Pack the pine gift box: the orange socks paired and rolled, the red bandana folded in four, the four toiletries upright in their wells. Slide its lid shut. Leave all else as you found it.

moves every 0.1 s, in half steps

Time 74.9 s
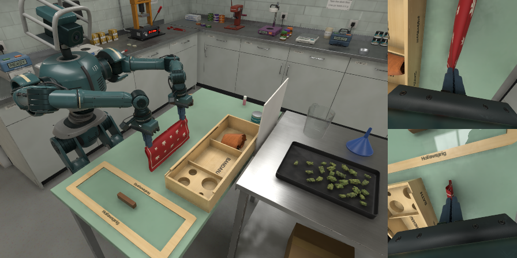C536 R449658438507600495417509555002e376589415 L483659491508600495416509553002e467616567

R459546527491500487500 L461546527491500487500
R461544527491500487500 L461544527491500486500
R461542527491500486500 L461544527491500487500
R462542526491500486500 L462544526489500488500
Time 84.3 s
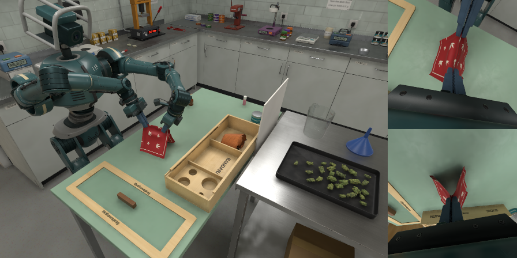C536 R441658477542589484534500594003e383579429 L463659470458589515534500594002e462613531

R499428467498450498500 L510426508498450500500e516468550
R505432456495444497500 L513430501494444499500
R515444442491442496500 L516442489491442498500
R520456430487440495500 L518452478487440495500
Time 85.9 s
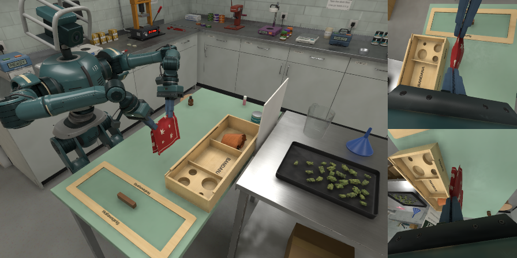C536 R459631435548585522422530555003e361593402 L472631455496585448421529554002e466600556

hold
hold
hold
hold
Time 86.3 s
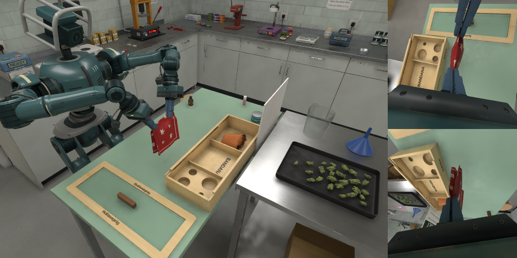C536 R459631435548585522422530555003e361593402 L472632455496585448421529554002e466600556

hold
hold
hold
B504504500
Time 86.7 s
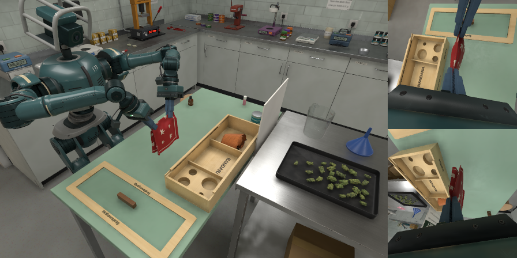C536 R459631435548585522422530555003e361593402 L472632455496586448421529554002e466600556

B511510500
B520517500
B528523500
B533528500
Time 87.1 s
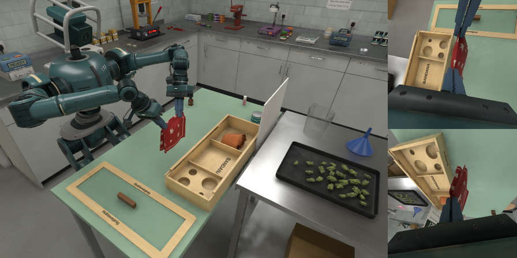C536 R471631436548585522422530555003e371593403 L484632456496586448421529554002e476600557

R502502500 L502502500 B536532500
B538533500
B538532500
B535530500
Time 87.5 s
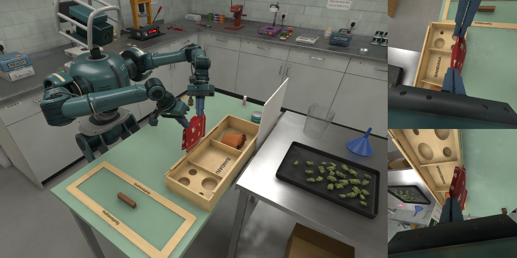C536 R493632438548585522422530555003e393593405 L506632458496586448421529554002e498600559

B530526500
B523520500
B515513500
B507506500
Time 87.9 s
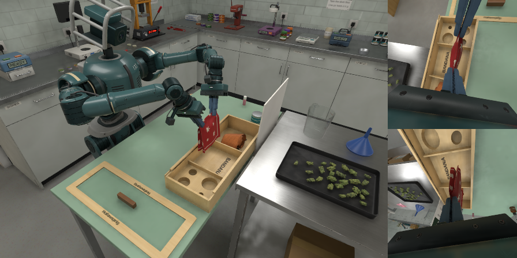C536 R505632439547585522422529555003e407593406 L519632459496585448421529554002e512600561

hold
hold
hold
hold
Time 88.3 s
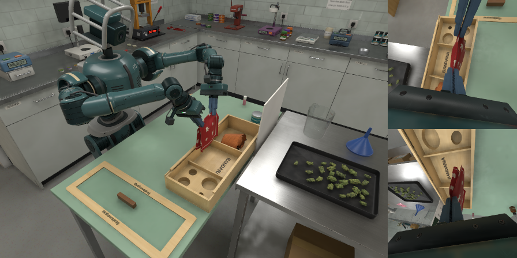C536 R505631439548585522422530555003e407593406 L518632459496586448421529554002e512600561

hold
hold
hold
hold
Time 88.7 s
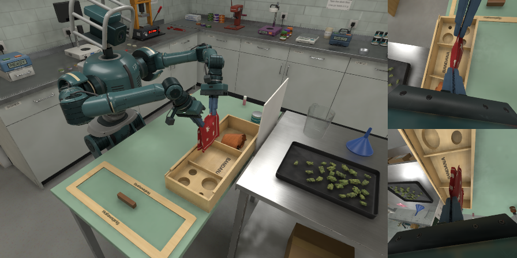C536 R505631439548585522422530555003e407593406 L518632459496586448421529554002e512600561

hold
hold
hold
hold
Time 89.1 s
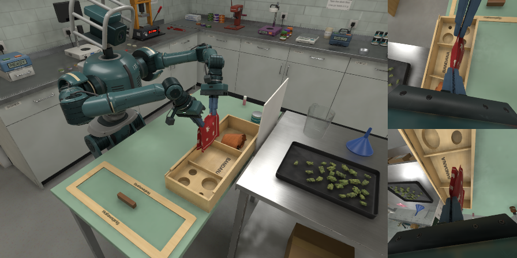C536 R505631439548585522422530555003e407593406 L518632459496585448421529554002e512600561

hold
hold
hold
hold
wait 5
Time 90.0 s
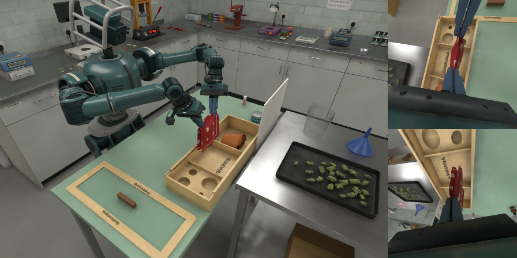C536 R505631439548585522422530555003e407593406 L518632459496586448421529554002e512600561

R516502489498500498500 L516502489498500498500
R534506475495500495500 L536504474495500495500
R555510458494500491500 L557508458492500491500
R571512447491500487500 L571510447491500487500
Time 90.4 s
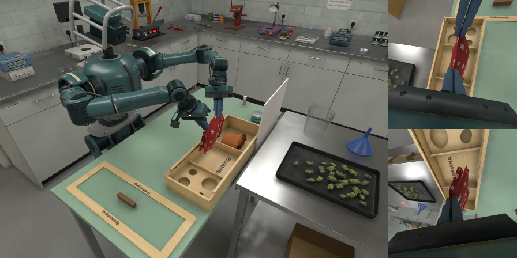C536 R512633434551584520423534554003e411595408 L525632454499584445422534553002e512601556

R574522444491500487500 L575520446489500488500
R569532449491500487500 L571530449489500488500
R555546458492500489500 L559544459492500489500
R543556469494500491500 L545556468494500491500
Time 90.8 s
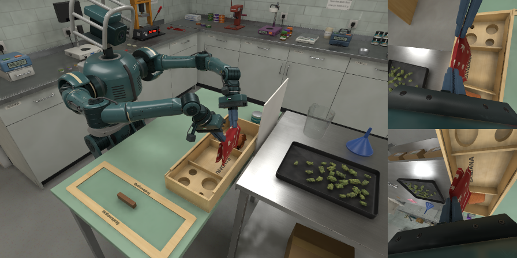C536 R526640424557581515426543551003e420602413 L540639444505580440426543551002e511606546

R532564477494500493500 L532564477494500493500
R523566483 L523566483
R507564494500502502500 L509566494500500500500
R491562506506502507500 L493564506506500507500
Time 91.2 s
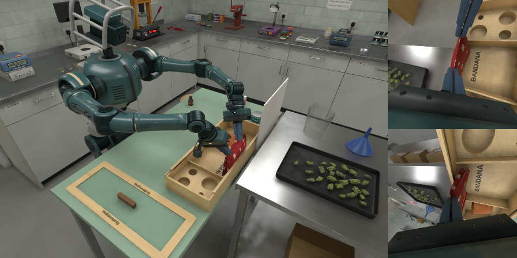C536 R531654420559580514427545551003e424610415 L545653440507579439427546550002e510614542

R475556519511500512500 L475556517511500512500
R462550526514500518500 L462550526514500518500
R457544529514500520500 L457546531514500520500
R455542532515500521500 L456542534515500521500
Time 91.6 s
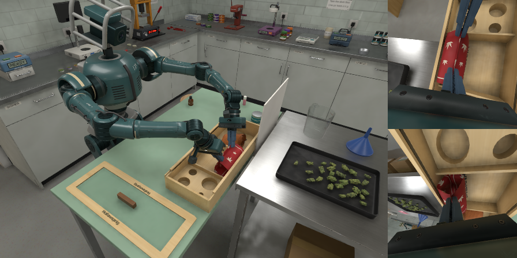C536 R524665425549585521422532554003e422614413 L538665445497584446422532554002e511618544

R454542534515500521500 L456540534515500521500
R454540534515500521500e493506493 L454540534515500521500
R454538534515500521500 L454540534517500521500
R455536532514500520500 L456538534516500519500
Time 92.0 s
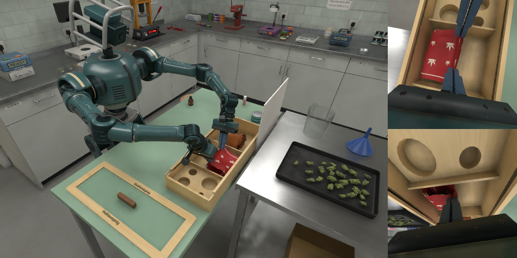C536 R514674432535589530419513557003e421616412 L528673452484588455418513556002e511621547

R461534527514500518500 L461532528514500518500
R470526521511500514500 L470524521509500514500
R484514513 L482514512506500509500
R495504505503498504500 L495504505
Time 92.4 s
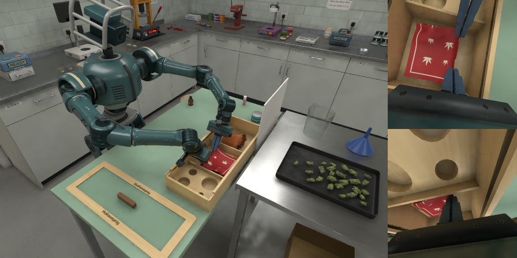C536 R507679437527589536418501557003e419619411 L522679457474589462418500557002e511624548

hold
R500500500500500500500
R500500500
hold
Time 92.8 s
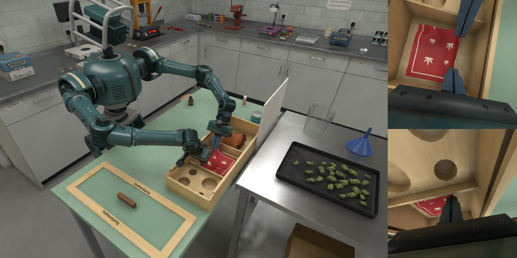C536 R507679437526589537418500557003e419619411 L522679457474589462418500557002e511624548

hold
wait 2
R498498498
hold
hold
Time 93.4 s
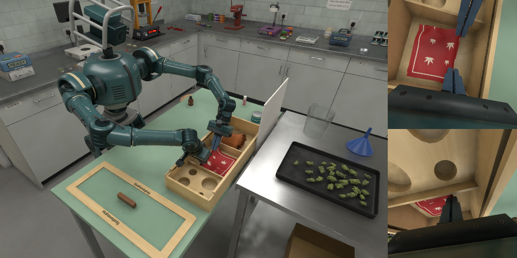C536 R507679437526589537418500557003e419619411 L522679457474589462418500557002e511624548

hold
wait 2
R496500503500500500534 L496500503500500500534e502492502
R493498506 L491498506
R491492508 L489492508
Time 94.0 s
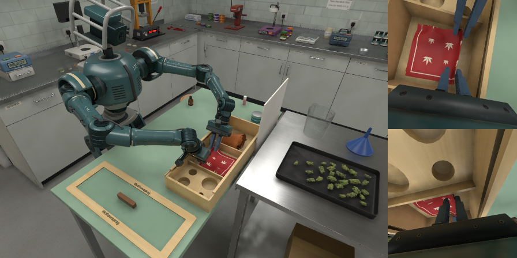C536 R506679437526589537418500557019e418619410 L520679457474589462418500557020e512623549

R489486506 L489486508
R490476500 L494474509
R489464494 L500462512500502498500
R485448487497500496500 L510450518497502495500
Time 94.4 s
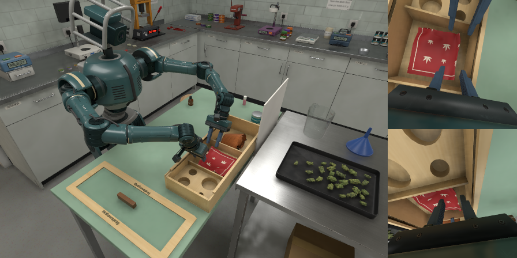C536 R504672437526589537418501557037e416616408 L520672460475589462418502557036e513620552

R481438475494500491500 L517440525494500491500
R469434468492500489500 L520434539492500489500
R456434464492500491500 L521434553492500491500
R439434463 L516436570
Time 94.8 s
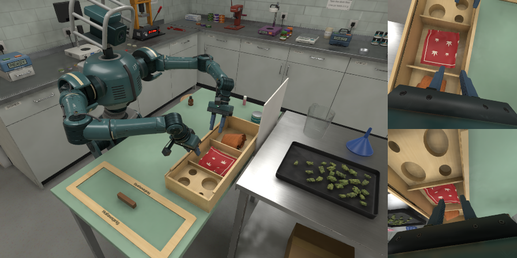C536 R496658430533589531419510557037e406609402 L524658470481588457418511557036e514614564

R432440465e427468474 L512442577500500498500
R453464479500498500500 L505464552
R482490493 L502488518
hold
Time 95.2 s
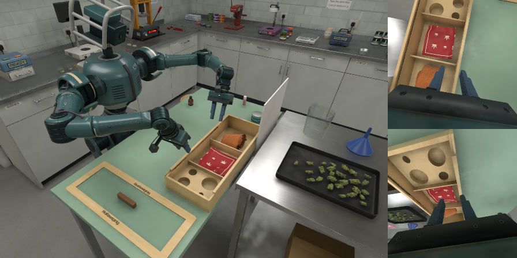C536 R488652426533589531418510557037e396604398 L525651479482588457418511557036e513611574

hold
L498500500
hold
R491500498 L509502506500492500540
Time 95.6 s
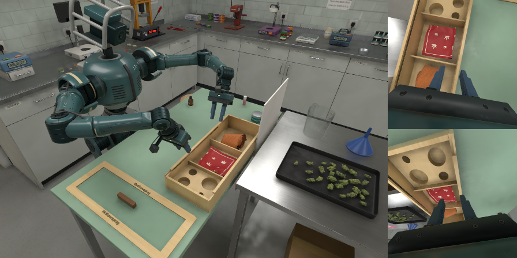C536 R487652426533589532418510556037e396604398 L525651479482588457418511556036e513611574

R476500493496502503500 L524504518500480502540
R451498488493502507500 L546506533501460504540
R425498483492500510500 L570512551501438504540
R405498477488500513500 L589514565501424504535
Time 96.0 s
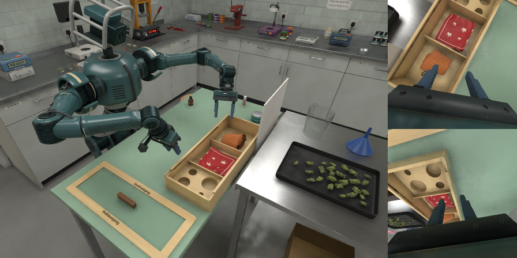C536 R475652423528592527418509557037e388603396 L537654488496588453403508523070e512611581

R390498472487502515500 L599516576501414506500
R384496471487502517500 L604518581501410506500e487492546
R382496471487500517500 L605518583501412504500
R382498471487500517500 L605516585501416504500
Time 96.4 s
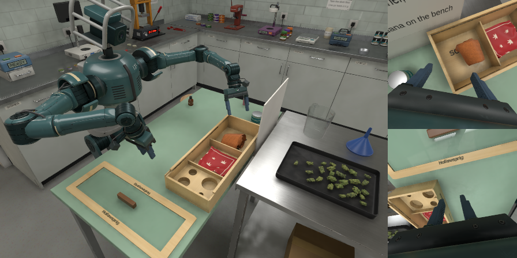C536 R450651416518597516418506557037e369602394 L559657506522589460409504459092e509610592

R380498472487500517500 L605518585501420506500
R381496469485500515500 L603520583499424504500
R381496469485500515500 L599522584498426502500
R388496472487502517500 L587532576500436502500
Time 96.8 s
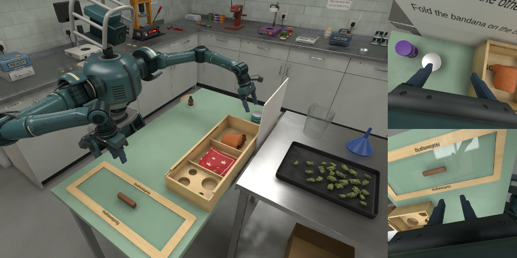C536 R424650409508600506418503557037e349606397 L581662525537590476445500416092e508612593

R399496476491502514500 L572548561500450502500
R420496480492500512500 L552552542500466502500e506512480
R444498485494500509500 L532544528500480500500e505510487
R467500490 L517530513500490500500e504508491
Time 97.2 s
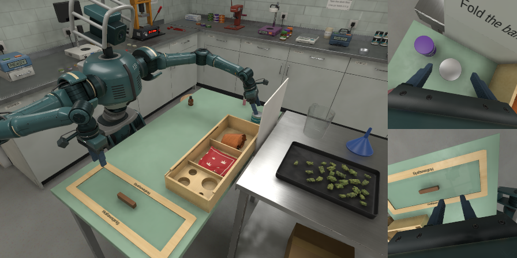C536 R409650405501600500418501558037e336610402 L590672534541590484466499406092e510614590

R487500497498500502500 Le501504496
hold
hold
hold
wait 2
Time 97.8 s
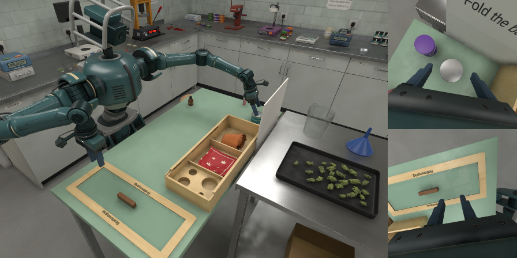C536 R408650405500600500418500558037e335611402 L591672534540590485466499406092e510615589

hold
hold
L500512498500500498500
L502522498
L502532500
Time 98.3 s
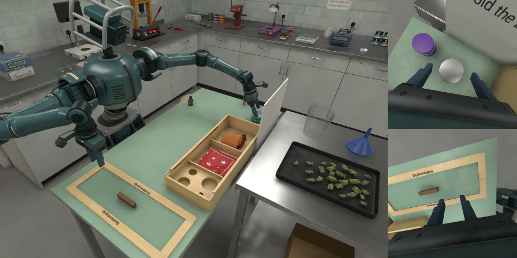C536 R408650405500600500418500558037e335611402 L591675534541590485466499406092e510616589

L502536500
L500532500
L500524500
L500514500
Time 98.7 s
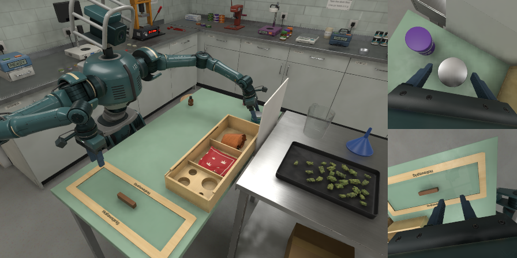C536 R408650405500600500418500558037e335611402 L591682534541590485466499406092e510618588

hold
hold
hold
L500498500500500500465
hold
